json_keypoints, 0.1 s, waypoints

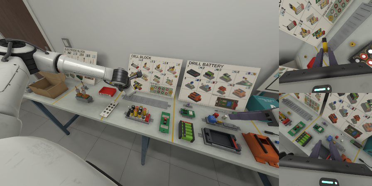R 557 -226 182, 45 36 -82, 63 -77 0, 36. L 565 326 123, 61 24 -75, -34 -78 -52, 20. Base. Head 27 40. Camera 146 39 515, 68 35 -64, 46 -89 0
{"right": {"points": [503.2, -269.3, 280.6, 539.0, -204.5, 182.1, 574.3, -247.7, 182.3]}, "left": {"points": [491.8, 296.9, 213.9, 558.3, 310.2, 112.9, 571.8, 341.4, 133.8]}, "base": [0.0, 0.0, 0.000], "head": [0.473, 0.696]}

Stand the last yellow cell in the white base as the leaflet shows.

{"right": {"points": [503.7, -270.0, 280.7, 538.7, -204.3, 182.5, 574.3, -247.2, 182.3]}, "left": {"points": [470.9, 256.4, 219.8, 539.0, 287.3, 125.4, 549.0, 298.6, 138.4]}, "base": [0.1, 0.0, 0.000], "head": [0.471, 0.697]}
